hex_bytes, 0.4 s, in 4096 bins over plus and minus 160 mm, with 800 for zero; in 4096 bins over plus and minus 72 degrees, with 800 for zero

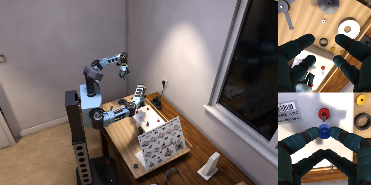R 44 1353 1579, 1 100 0, -37 0 93, 11, tips 19 -13 129, 19 14 130, -19 5 127, -19 -5 126. L -117 1163 1804, 0 100 -1, 57 0 82, 28, tips 19 22 131, 19 -22 131, -19 -22 131, -19 22 131. Base. Camera 1607, 2 60 80, 100 -3 0

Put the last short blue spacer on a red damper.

850800860800800800FFF800800800800800800800800800800800800800800800800800800C03800800800800800800800800800800800800800800800
